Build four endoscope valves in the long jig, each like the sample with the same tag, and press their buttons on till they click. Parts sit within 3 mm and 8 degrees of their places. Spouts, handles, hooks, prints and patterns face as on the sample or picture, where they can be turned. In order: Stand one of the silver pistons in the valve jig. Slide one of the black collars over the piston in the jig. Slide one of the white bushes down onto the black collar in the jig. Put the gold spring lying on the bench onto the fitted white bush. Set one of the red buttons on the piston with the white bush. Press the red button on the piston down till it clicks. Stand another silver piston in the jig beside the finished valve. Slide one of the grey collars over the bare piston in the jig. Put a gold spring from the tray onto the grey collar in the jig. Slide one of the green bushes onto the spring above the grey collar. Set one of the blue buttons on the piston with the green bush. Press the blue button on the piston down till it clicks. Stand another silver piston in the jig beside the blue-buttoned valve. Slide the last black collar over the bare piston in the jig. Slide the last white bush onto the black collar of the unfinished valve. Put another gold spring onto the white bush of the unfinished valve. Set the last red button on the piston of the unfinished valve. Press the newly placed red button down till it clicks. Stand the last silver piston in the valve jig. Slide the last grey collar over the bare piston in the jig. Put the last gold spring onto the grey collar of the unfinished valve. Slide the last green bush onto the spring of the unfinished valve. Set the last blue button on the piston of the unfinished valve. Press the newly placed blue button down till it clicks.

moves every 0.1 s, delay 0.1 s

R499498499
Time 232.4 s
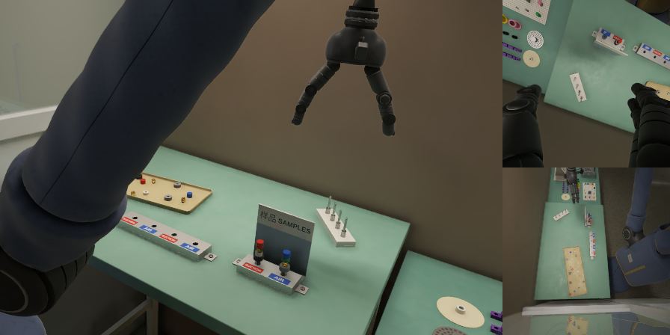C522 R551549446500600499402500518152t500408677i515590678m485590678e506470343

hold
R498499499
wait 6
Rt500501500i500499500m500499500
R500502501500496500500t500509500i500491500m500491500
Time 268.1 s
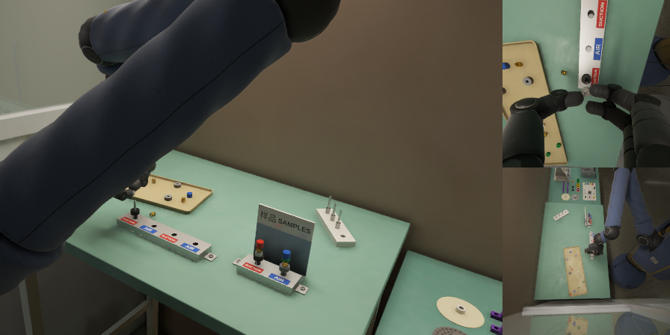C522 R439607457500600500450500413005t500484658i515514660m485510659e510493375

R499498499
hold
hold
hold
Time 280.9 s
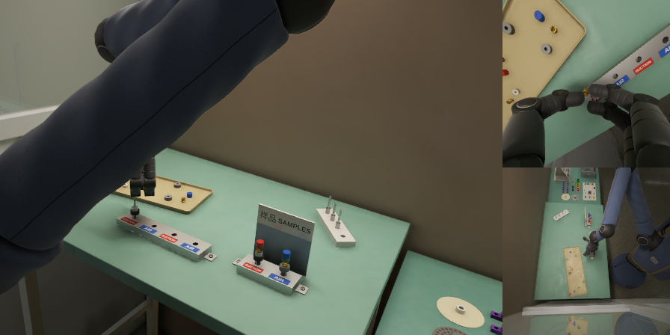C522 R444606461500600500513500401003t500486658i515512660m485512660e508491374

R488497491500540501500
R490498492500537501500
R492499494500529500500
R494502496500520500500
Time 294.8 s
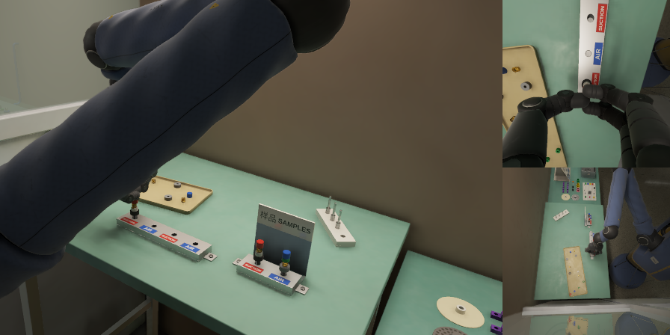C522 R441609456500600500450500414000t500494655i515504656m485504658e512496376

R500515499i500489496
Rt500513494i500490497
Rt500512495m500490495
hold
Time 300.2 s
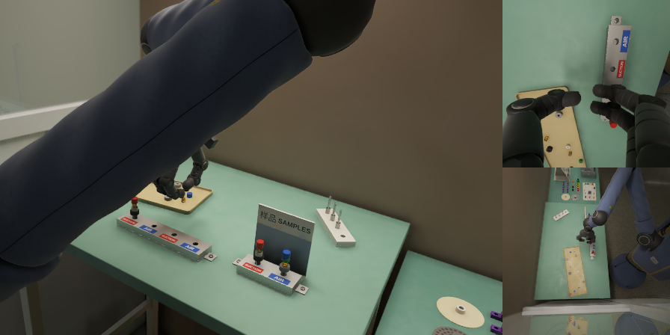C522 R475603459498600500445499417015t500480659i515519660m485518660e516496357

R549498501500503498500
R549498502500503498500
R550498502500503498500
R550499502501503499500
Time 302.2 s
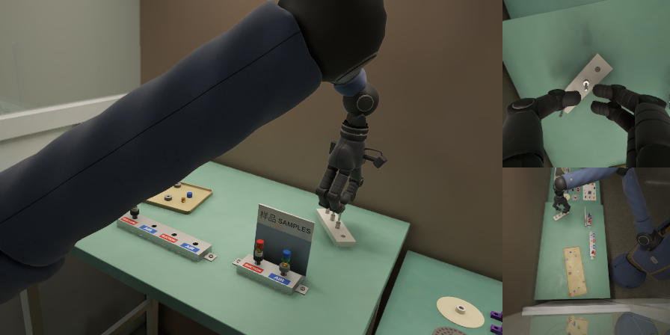C522 R564607466499600500432500427016t500480659i515519660m485519660e520502364

R499499499
R499502499
R499506499
R499512500
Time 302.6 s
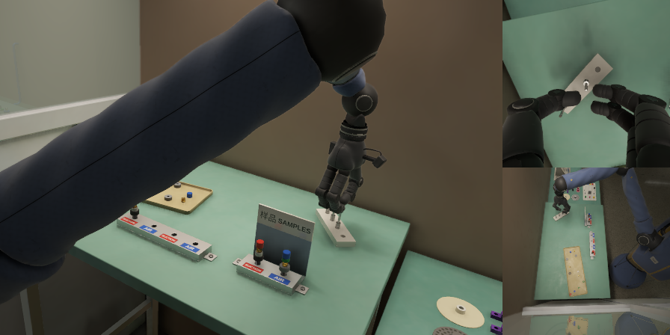C522 R564608466500600500432500427016t500480659i515519660m485519660e520503364

R499515500
R499517499
R499516498
R499512498
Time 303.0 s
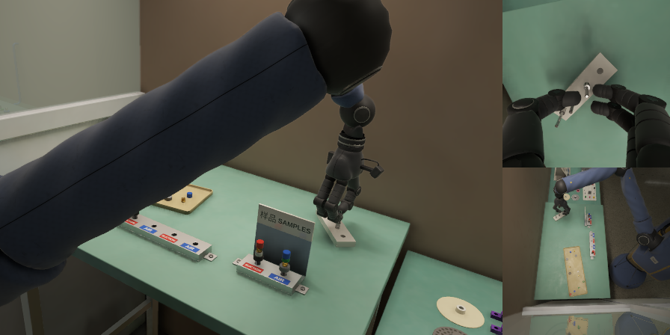C522 R563616467500600500432500427016t500480659i515519660m485519660e523507364

R499508499
R499505499
R499503499
R499501499
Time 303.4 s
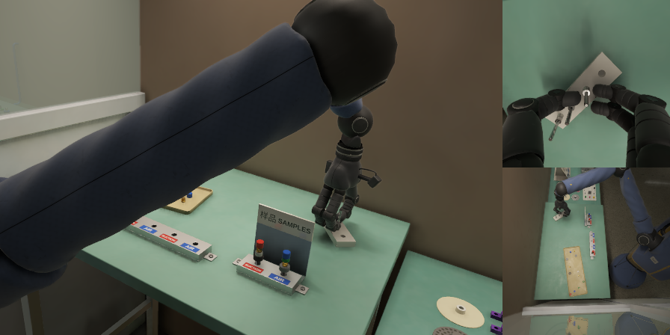C522 R563620466500600500432500427016t500480659i515519660m485519660e524508364

hold
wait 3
Rt500504500i500496500m500496500
Rt500505500i500495500m500495500
R499497499t500505500i500495500m500495500
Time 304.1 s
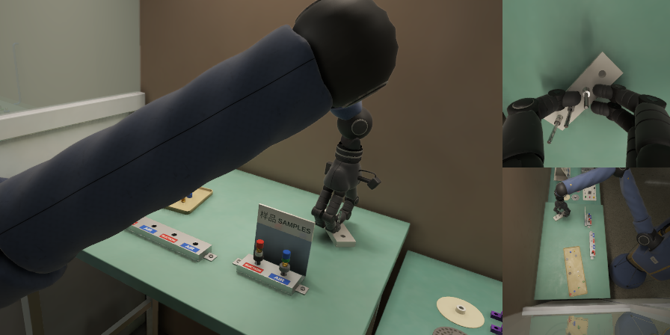C522 R563621466500600500432500427012t500482659i515518660m485517660e524509364

Rt500504500i500495500m500495500
Rt500503500i500495500m500495500
Rt500499500i500499500m500495500
Rm500495500
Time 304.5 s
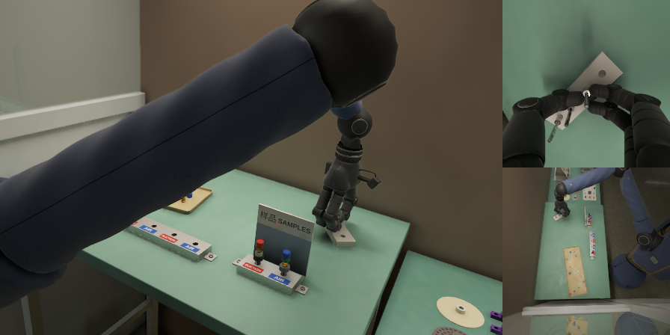C522 R563620466500600500432500427003t500486659i515513661m485511660e524508364

Rt500501499i500498499m500500499
Rt500504498i500497499m500500499
hold
Ri500497498
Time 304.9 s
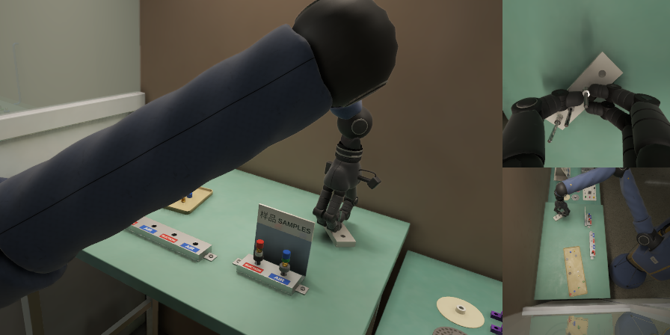C522 R563620466500600500432500427002t500486659i515513660m485509659e524508364

Ri500496498
Rm500499499
Rm500499500
hold
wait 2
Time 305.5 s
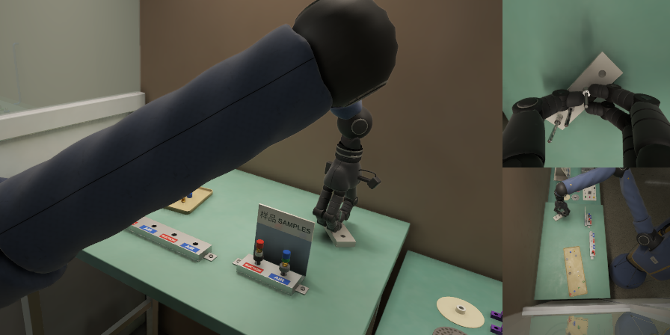C522 R563620466500600500432500427001t500486659i515513660m485508659e524508364

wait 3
R499490498
R499481498
R497470498
R493465498
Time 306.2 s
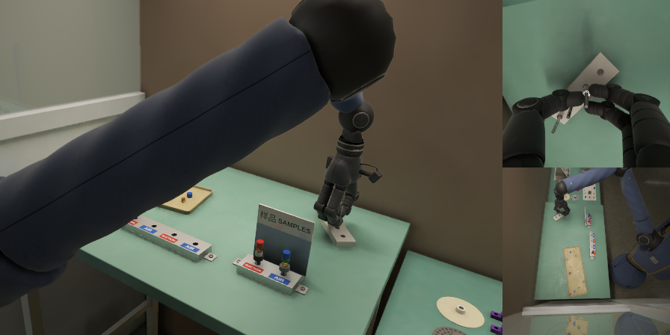C522 R563613466500600500432500427001t500486659i515513660m485508659e522505363

R475472496500499500500
R456484494500497500500
R448491493500497500500
R447493493500497500500
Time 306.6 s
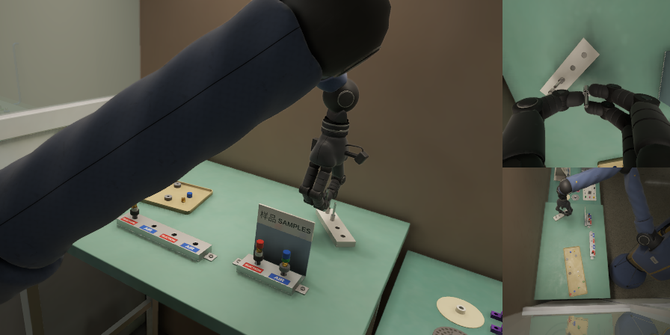C522 R547605464501600500434501425001t500486659i515513660m485508659e518499356

R446496493500497501500
R446497493500497501500
R446497493500497501500
R445497493500497501500
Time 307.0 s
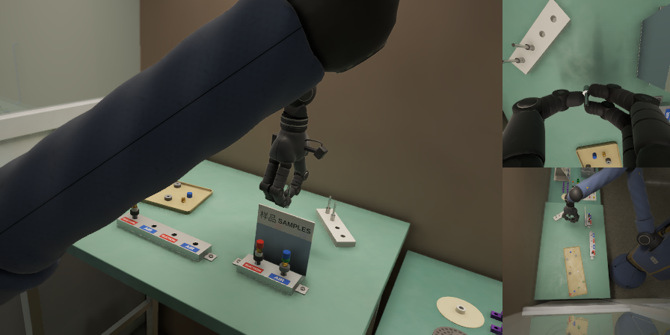C522 R524604461501600501438501422001t500486659i515513660m485508659e518497350

R445497493499496501500
R446497493499496502500
R446498493500497502500
R446499493500497501500
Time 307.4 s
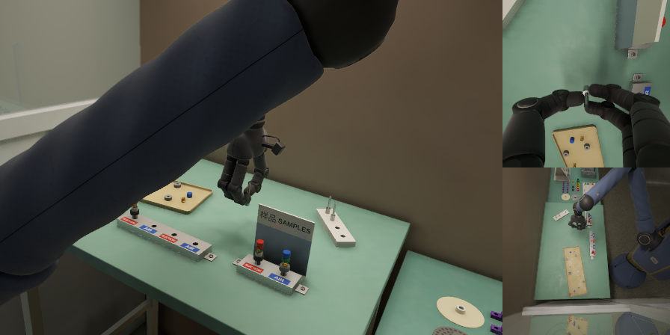C522 R500603457501600500442501419001t500486659i515513660m485508659e517497349

R445500493500497501500
R445500493500497502500
R446500493500497502500
R445500493500497501500
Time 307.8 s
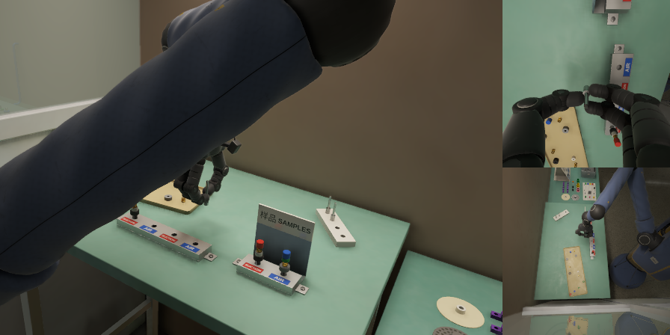C522 R477604454501600500446501416001t500486659i515513660m485508659e517496353

R445501493500497501500e497498517
R447503494500497502500e497498518
R457510495500497502500
R469518495
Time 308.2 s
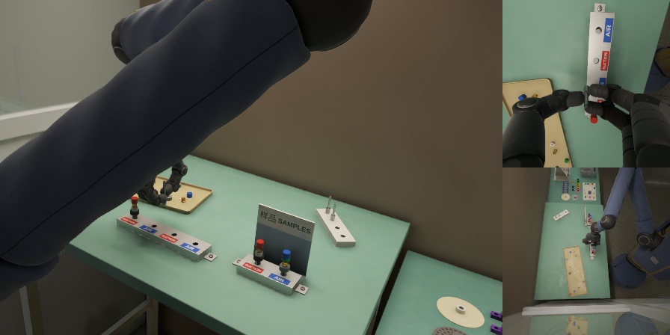C522 R455606451501600500450501414001t500486659i515513660m485508659e514494361

R484520497
R495517499
R499510499
hold
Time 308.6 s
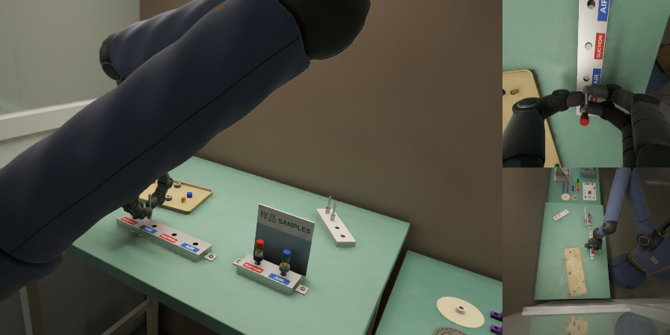C522 R451614450500600500450500414001t500486659i515513660m485508659e516497366

R498498499
hold
R500499499
R504501496
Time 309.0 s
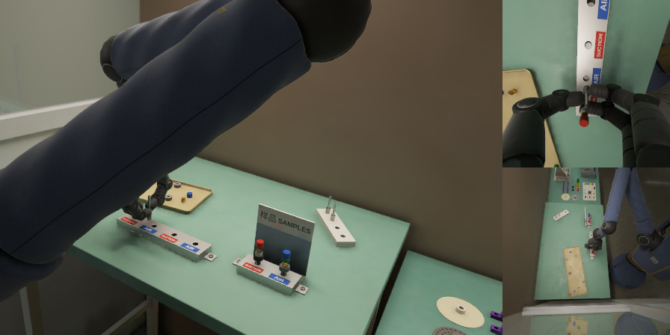C522 R451614450500600500450500413001t500486659i515513660m485508659e516498366

R507502494
R506503494
R503503496
R501502498
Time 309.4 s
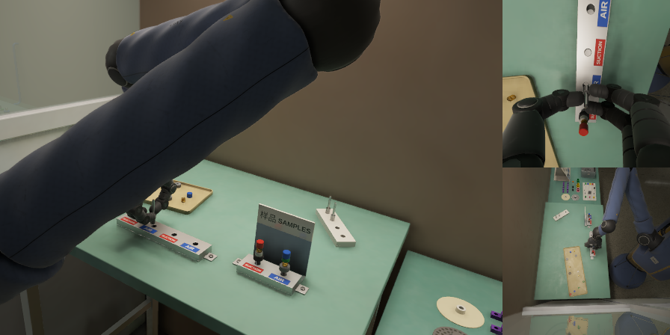C522 R454616449500600500450500413001t500486659i515513660m485508659e518500363

R500501499
R499501499
R499501499
R499501499
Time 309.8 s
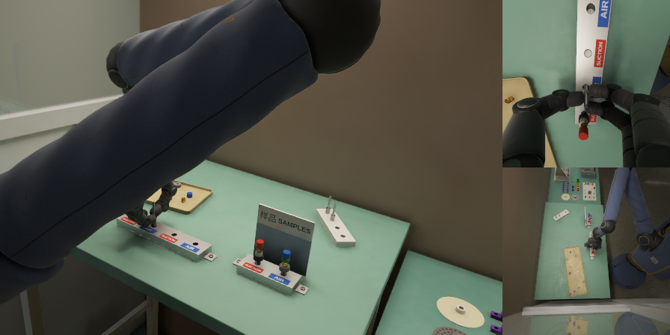C522 R454617449500600500450500413001t500486659i515513660m485508659e518500364

R499501499
R499501499
R499502499
hold
